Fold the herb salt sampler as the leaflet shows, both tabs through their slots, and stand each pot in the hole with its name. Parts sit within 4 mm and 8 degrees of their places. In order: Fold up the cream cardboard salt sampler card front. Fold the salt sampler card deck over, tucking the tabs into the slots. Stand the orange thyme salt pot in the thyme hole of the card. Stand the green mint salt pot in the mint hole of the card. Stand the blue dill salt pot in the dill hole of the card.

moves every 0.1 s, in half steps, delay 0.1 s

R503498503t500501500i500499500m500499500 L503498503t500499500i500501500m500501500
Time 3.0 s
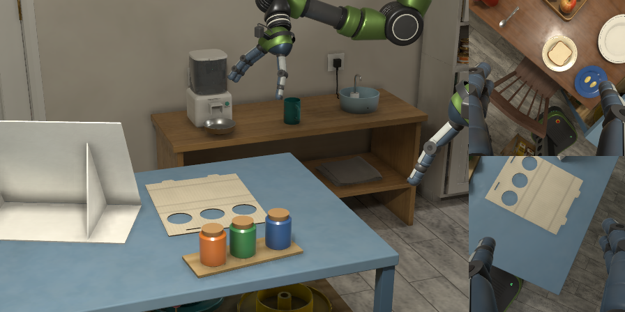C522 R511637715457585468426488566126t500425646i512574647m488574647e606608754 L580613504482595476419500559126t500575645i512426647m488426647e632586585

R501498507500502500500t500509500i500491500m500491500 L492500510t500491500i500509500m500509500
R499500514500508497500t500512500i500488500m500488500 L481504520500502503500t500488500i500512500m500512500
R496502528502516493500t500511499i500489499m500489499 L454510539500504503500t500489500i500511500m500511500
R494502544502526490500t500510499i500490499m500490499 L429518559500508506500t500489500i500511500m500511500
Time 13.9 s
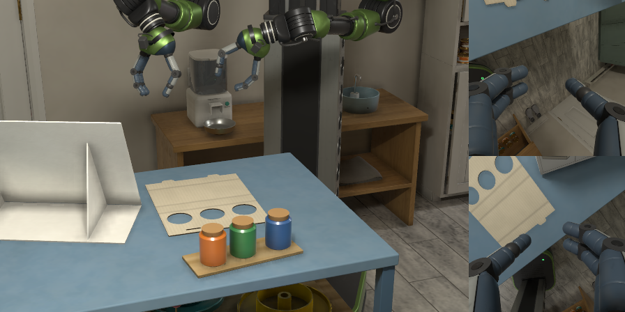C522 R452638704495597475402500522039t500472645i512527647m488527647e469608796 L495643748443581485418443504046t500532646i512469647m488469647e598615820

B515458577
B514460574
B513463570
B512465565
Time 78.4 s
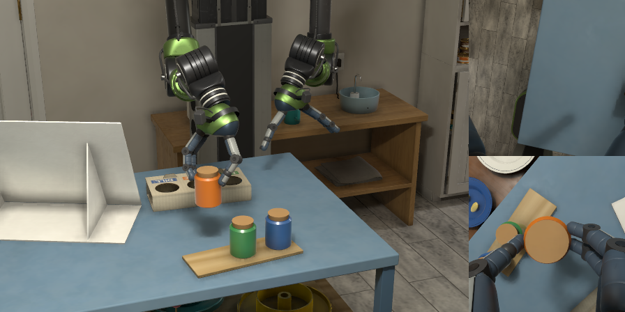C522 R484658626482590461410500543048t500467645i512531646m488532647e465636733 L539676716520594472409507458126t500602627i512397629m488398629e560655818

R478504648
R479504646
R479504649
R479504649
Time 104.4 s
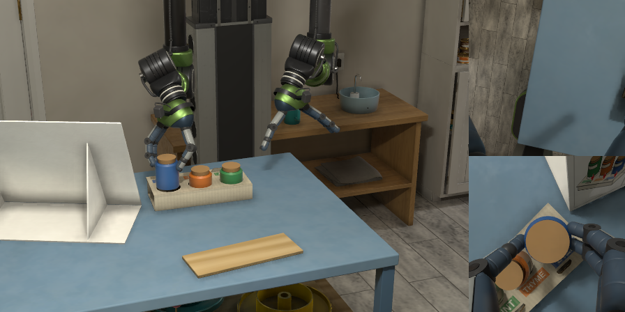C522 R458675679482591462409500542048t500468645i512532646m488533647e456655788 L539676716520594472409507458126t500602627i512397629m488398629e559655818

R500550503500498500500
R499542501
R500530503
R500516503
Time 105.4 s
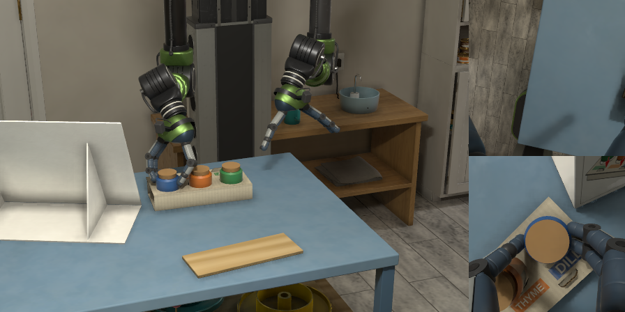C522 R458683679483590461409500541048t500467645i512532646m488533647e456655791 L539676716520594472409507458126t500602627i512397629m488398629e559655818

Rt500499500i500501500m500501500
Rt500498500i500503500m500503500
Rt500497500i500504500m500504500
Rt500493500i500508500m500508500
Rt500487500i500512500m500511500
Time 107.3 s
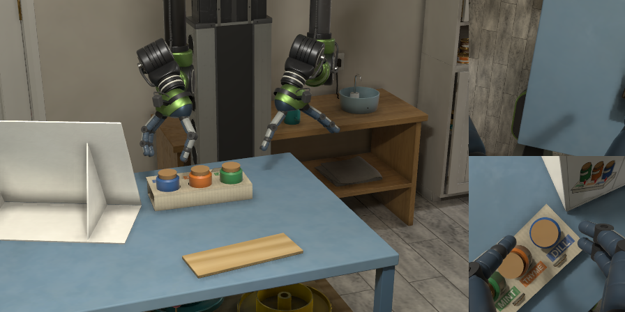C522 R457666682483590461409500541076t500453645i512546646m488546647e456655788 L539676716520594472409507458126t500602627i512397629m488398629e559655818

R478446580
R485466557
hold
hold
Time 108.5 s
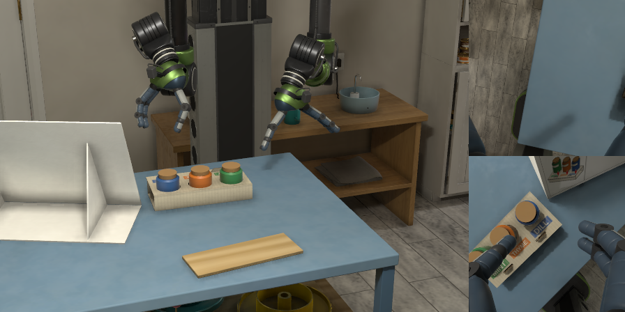C522 R453655696483591461409500541076t500453645i512546646m488546647e457655794 L539676716520594472409507458126t500602627i512397629m488398629e559655818

hold
hold
hold
hold
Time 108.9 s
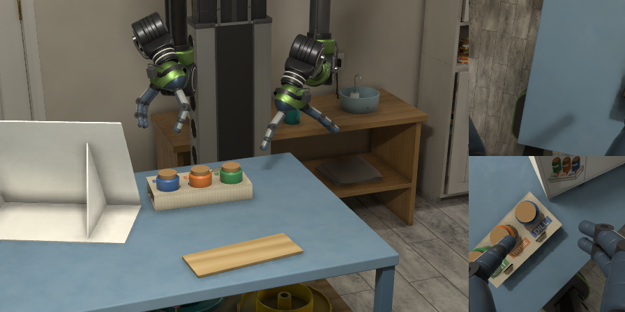C522 R453655696483591461409500541076t500453645i512546646m488546647e457655794 L539676716520594472409507458126t500602627i512397629m488398629e559655818

done
